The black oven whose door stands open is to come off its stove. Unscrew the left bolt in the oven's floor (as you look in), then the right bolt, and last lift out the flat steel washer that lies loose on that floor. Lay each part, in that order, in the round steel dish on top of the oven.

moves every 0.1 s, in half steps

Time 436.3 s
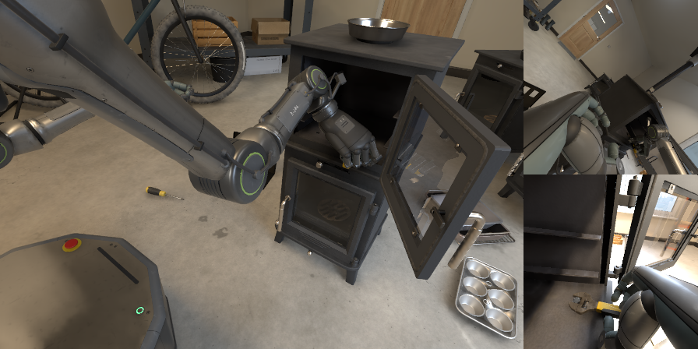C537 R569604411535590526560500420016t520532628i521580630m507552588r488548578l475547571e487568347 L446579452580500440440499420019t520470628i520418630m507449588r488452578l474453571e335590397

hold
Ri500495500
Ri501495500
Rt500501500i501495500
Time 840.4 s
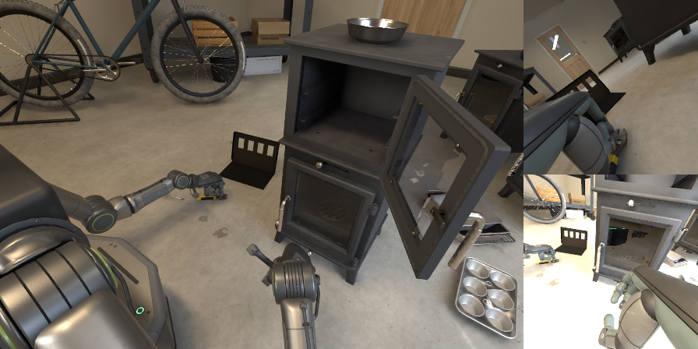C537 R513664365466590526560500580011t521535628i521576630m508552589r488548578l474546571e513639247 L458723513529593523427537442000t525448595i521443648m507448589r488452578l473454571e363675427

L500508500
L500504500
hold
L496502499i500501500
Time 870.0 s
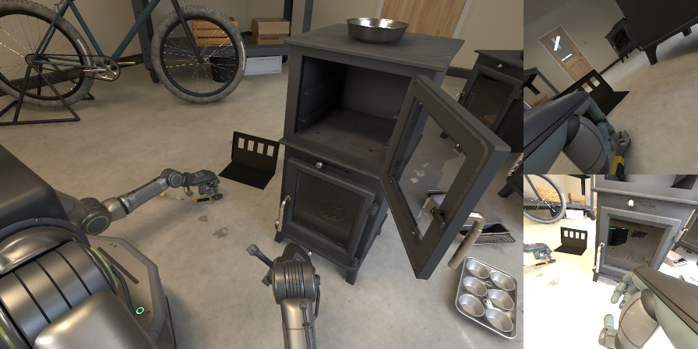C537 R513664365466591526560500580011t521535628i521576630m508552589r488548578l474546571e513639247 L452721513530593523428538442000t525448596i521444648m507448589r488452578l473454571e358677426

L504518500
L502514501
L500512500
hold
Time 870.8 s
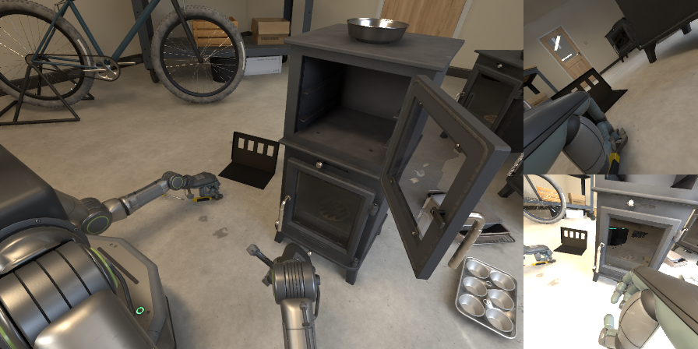C537 R513664365466590526560500580011t521535628i521576630m508552589r488548578l474546571e513639247 L452724513530592524428538442000t525448595i521444648m507448589r488452578l473454571e359677426

L488500498i500498501
L490498498i500499500
L492498499i500501500
L496494499i500503499
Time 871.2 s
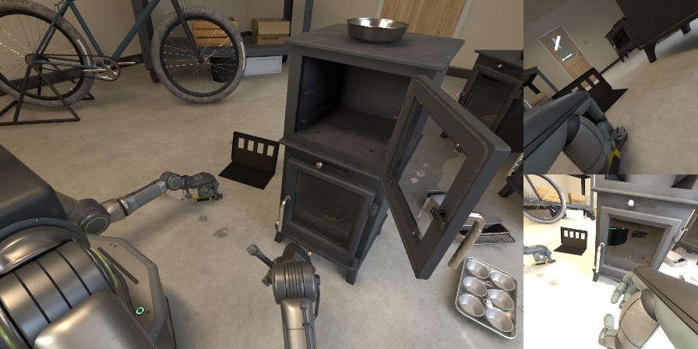C537 R513664365466590526560500580011t521535628i521576630m508552589r488548578l474546571e513639247 L451724513530592524428538442000t525448595i520442648m507448589r488452578l473454571e357678425

L498486499
L502478501
L506474502i500501500
L507476503i500499500
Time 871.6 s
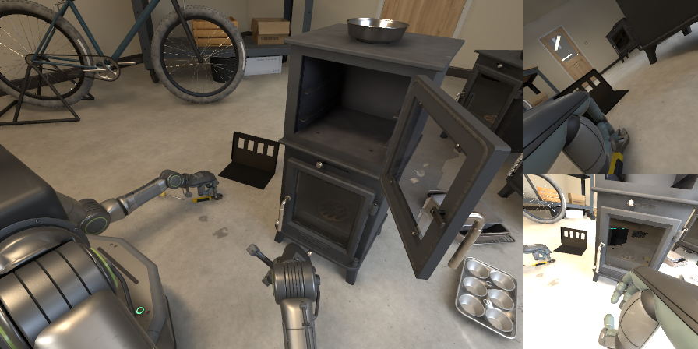C537 R513664365466590526560500580011t521535628i521576630m508552589r488548578l474546571e513639247 L451721513530592524428538442000t525448595i521445648m507448589r488452578l473454571e357678425

hold
hold
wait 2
L504508501
L506516502499500502500
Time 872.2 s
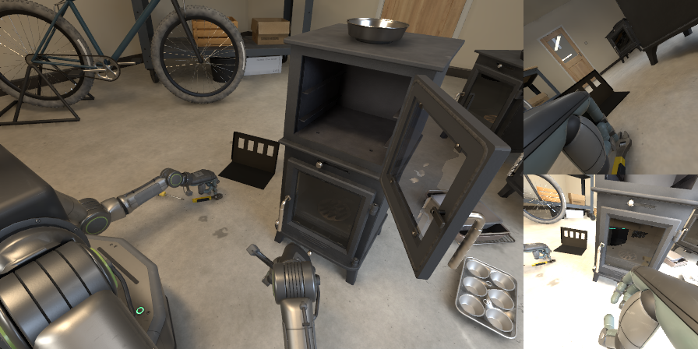C537 R513664365466590526560500580011t521535628i521576630m508552589r488548578l474546571e513639247 L451720513530592524428538442000t525448596i521446647m507448589r488452578l473454571e358678426

L506520502
L504516501
L500512500
L500510500
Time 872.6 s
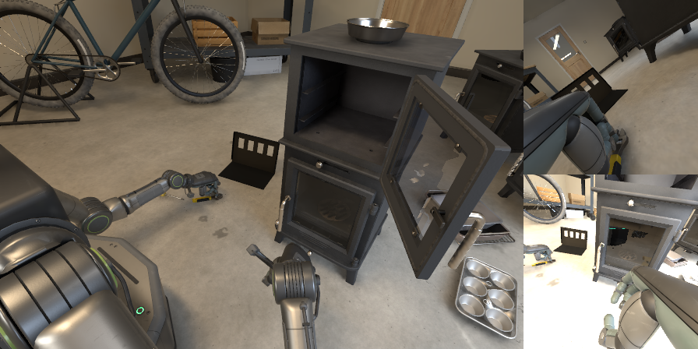C537 R513664365466591526560500580011t521535628i521576630m508552589r488548578l474546571e513639247 L452723513529593523427537442000t525448596i521446647m507448589r488452578l473454571e359677427

hold
hold
L496500499
L493500497i499497501
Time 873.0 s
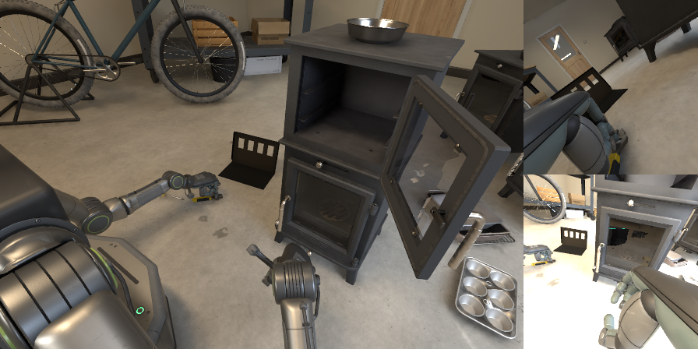C537 R513664365466591526560500580011t521535628i521576630m508552589r488548578l474546571e513639247 L452724513529593523427537442000t525448596i521446647m507448589r488452578l473454571e359677426

L489500496
L489500496i499496501
L491500496i499496501
L494496498
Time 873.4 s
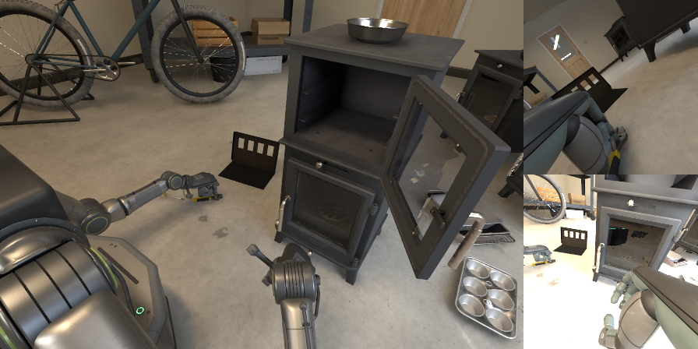C537 R513664365466590526560500580011t521535628i521576630m508552589r488548578l474546571e513639247 L451724513529593523427537442000t525448596i521444648m507448589r488452578l473454571e358678426

L498490499i499495502
L500482500
L504476501
L507474503i500501500
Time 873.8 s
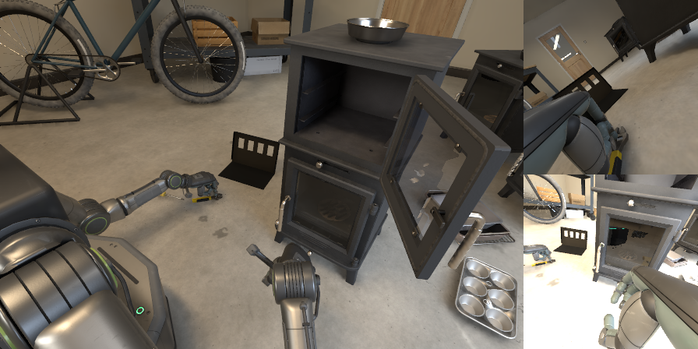C537 R513664365466590526560500580011t521535628i521576630m508552589r488548578l474546571e513639247 L450722513529593523427537442000t525448595i520440649m507448589r488452578l473454571e357678425

L507480503i500503499
hold
L502494501i500501500
hold
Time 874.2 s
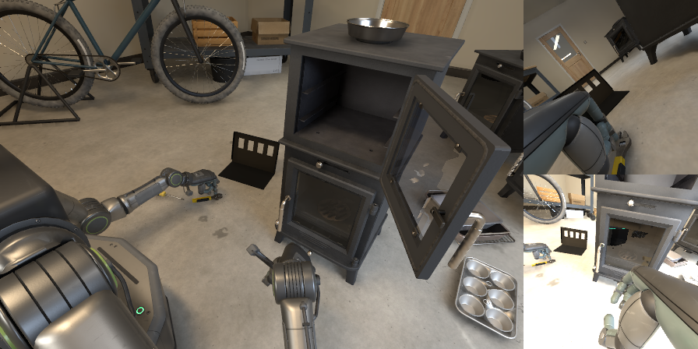C537 R513664365466590526560500580011t521535628i521576630m508552589r488548578l474546571e513639247 L451720513529593523427537442000t525448595i521444648m507448589r488452578l473454571e358678426

hold
hold
L500508500
L502516501
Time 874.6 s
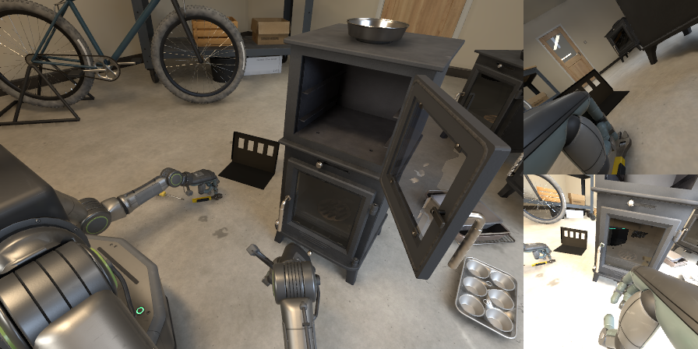C537 R513664365466590526560500580011t521535628i521576630m508552589r488548578l474546571e513639247 L451721513529593523427537442000t525448595i520443648m507448589r488452578l473454571e358678426

L502522501
L502518501501500498500
L502512501
L500508500
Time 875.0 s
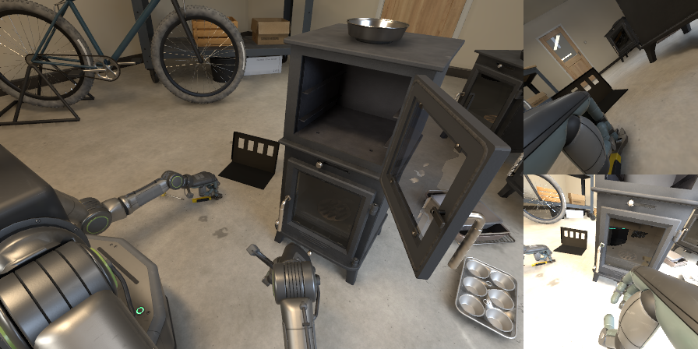C537 R513664365466591526560500580011t521535628i521576630m508552589r488548578l474546571e513639247 L452724513529593523428538442000t525448595i520443648m507448589r488452578l473454571e358677426

L500504500
Li500501500
L496502499
L493500497
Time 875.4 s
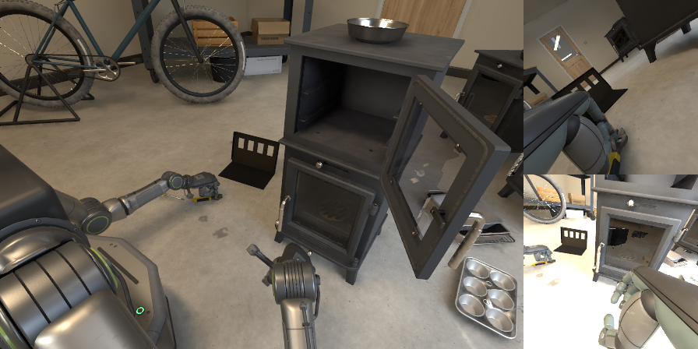C537 R513664365466591526560500580011t521535628i521576630m508552589r488548578l474546571e513639247 L452724513530593524428538442000t525448595i521444648m507448589r488452578l473454571e358677426

L491500496
L488500498
L490498498i500499500
hold
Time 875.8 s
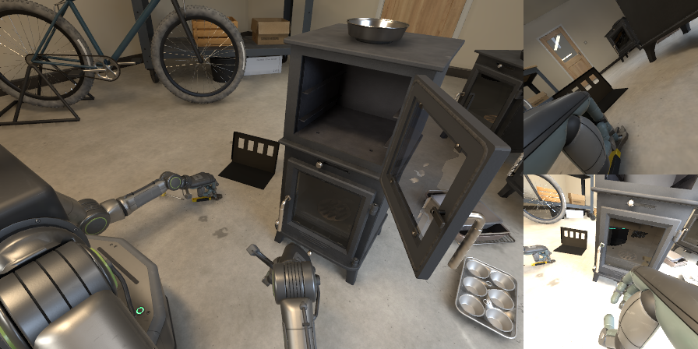C537 R513664365466590526560500580011t521535628i521576630m508552589r488548578l474546571e513639247 L450724513530593524428538442000t525448596i521445648m507448589r488452578l473454571e357678425

L498490499
L500482500
L504476501
L507474503
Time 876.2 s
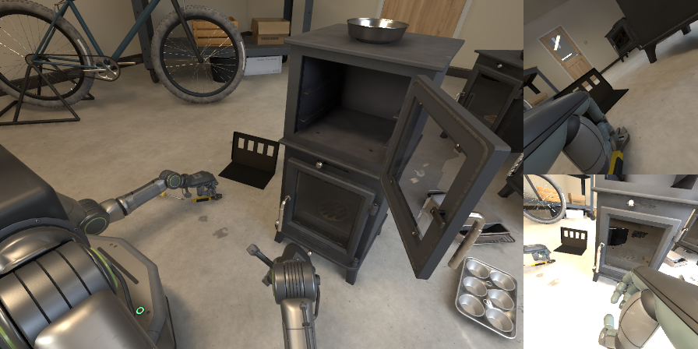C537 R513664365466590526560500580011t521535628i521576630m508552589r488548578l474546571e513639247 L450722513529593524428538442000t525448596i521446647m507448589r488452578l473454571e357678425

L508480501i500498501
hold
hold
L500496500
Li499499500
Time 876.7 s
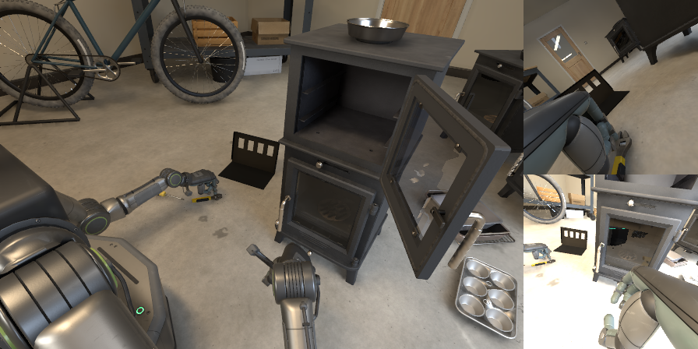C537 R513664365466590526560500580011t521535628i521576630m508552589r488548578l474546571e513639247 L451720513529593523428538442000t525448596i521444648m507448589r488452578l473454571e357678426

hold
L502504501
L504512501498502499500
L504518500i500498501
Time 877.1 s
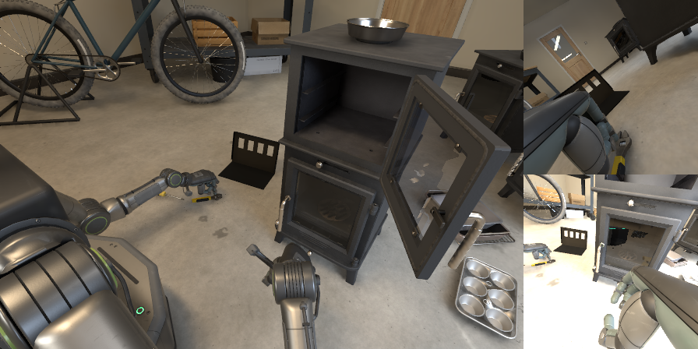C537 R513664365466591526560500580011t521535628i521576630m508552589r488548578l474546571e513639247 L451721513530593523427538442000t525448596i521445647m507448589r488452578l473454571e357678426

L502518501
L500514500500500500500
L500510500
L500508500
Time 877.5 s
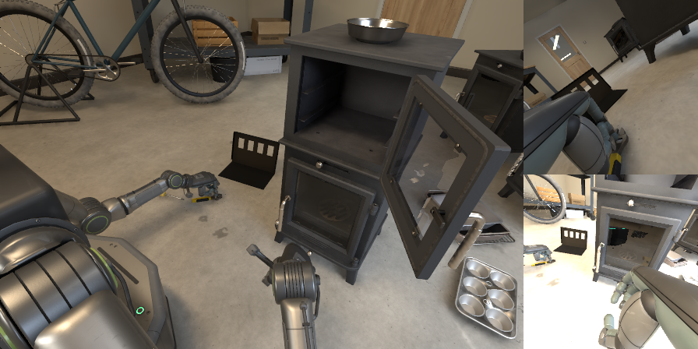C537 R513664365466591526560500580011t521535628i521576630m508552589r488548578l474546571e513639247 L451724513530593523427537443000t525448595i521443648m507448589r488452578l473454571e358677426

hold
L498502499
L494500498i499500500
L493500497
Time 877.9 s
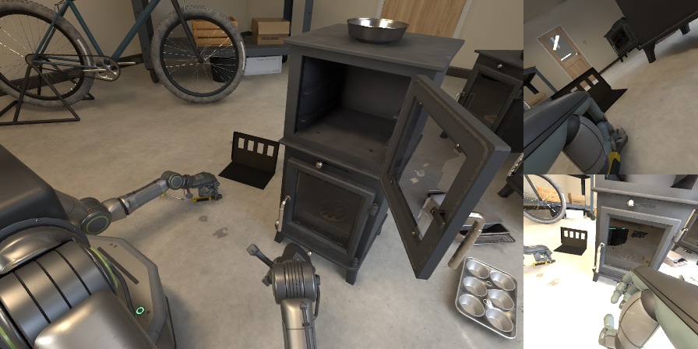C537 R513664365466591526560500580011t521535628i521576630m508552589r488548578l474546571e513639247 L451724513530593523427537443000t525448595i521443648m507448589r488452578l473454571e358677426

L489500496
L490498498
L492498499
L496494500
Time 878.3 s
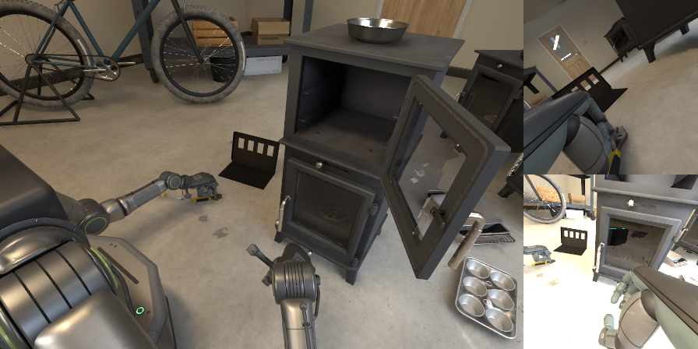C537 R513664365466590526560500580011t521535628i521576630m508552589r488548578l474546571e513639247 L450724513530593523427537443000t525448595i520442648m507448589r488452578l473454571e357678426

L498486499
L502478501
L506474502
L507476503
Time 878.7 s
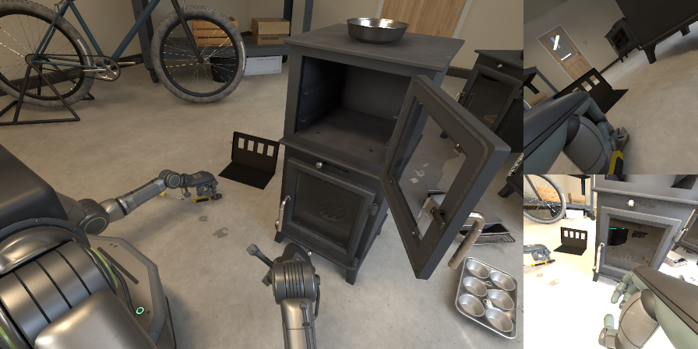C537 R513664365466590526560500580011t521535628i521576630m508552589r488548578l474546571e513639247 L450722513530593523427537442000t525448595i520443648m507448589r488452578l473454571e356678426

hold
hold
hold
hold
L504508500
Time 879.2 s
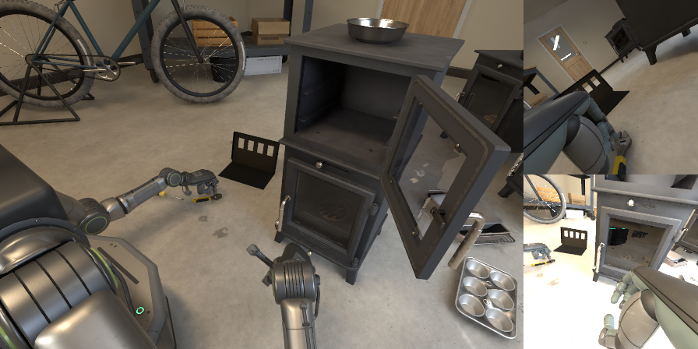C537 R513664365466590526560500580011t521535628i521576630m508552589r488548578l474546571e513639247 L450720513530593523427537443000t525448595i520443648m507448589r488452578l473454571e357678426

L506516500
L506520500
L504518500
L503512499
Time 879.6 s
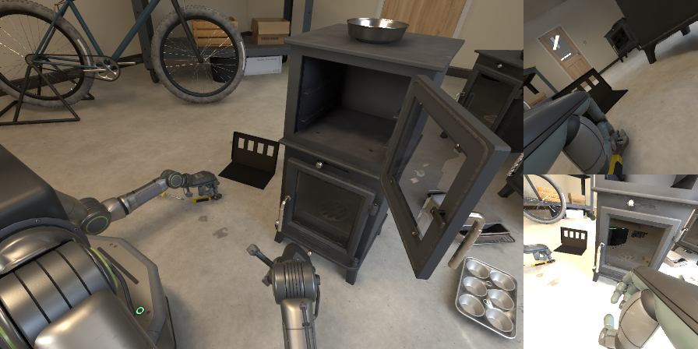C537 R513664365466591526560500580011t521535628i521576630m508552589r488548578l474546571e513639247 L451723513530593523427537443000t525448595i520443648m507448589r488452578l473454571e358677426

L500510500
hold
hold
L496500499
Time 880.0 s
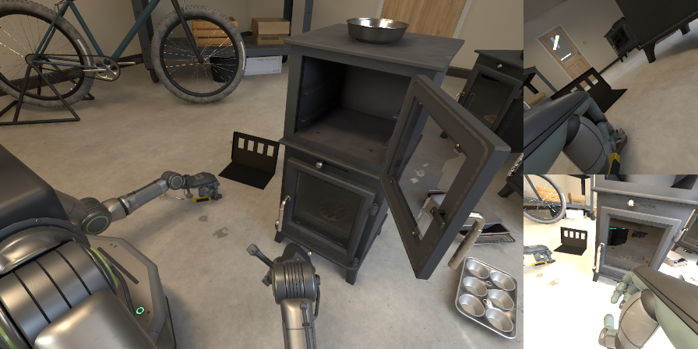C537 R513664365466591526560500580011t521535628i521576630m508552589r488548578l474546571e513639247 L451724513530593523427537443000t525448595i520443648m507448589r488452578l473454571e358677426

L493500497
L491500496
L489500496
L491498496i500501500
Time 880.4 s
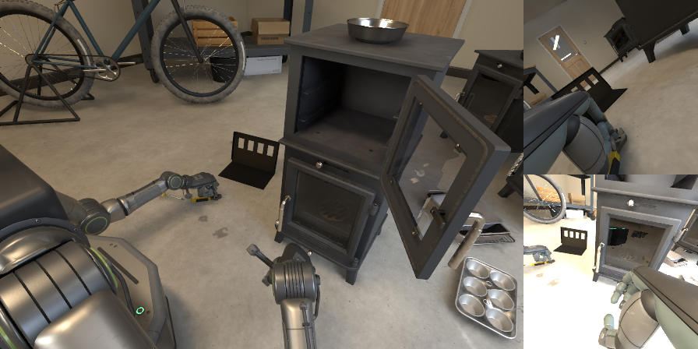C537 R513664365466590526560500580011t521535628i521576630m508552589r488548578l474546571e513639247 L450724513530593523427537443000t525448595i520442648m507448589r488452578l473454571e357678426

L492496499
L497490501
L500482500
L504476501i500502500
